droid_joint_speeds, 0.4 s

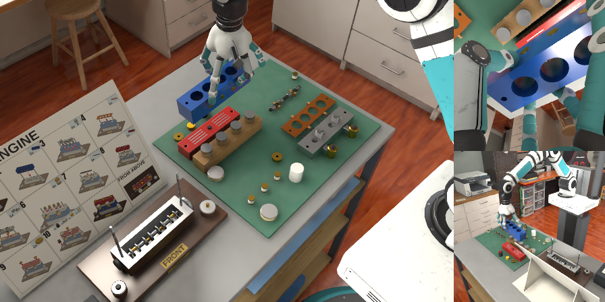R joints -3 35 84 -1 60 -2, 670 34 210, 1 -2 -100, 99 10 1, 51, tips 0 -33 145, 92 -33 143, 18 29 146, -19 27 145, -89 -29 145. Torso joints 757. Base. Camera 43 588 951, 47 -41 -78, -65 -76 1

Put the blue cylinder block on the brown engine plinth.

[-0.43, -0.19, 0.16, 0.00, 0.03, 0.43, 0.77, 0.000, 0.000, 0.000, 0.000, 0.000, 0.000, 0.003, -0.003, 0.000, -0.003, 0.000, 0.000, 0.000, 0.000, 0.000, 0.000, 0.000, 0.000, 0.000]
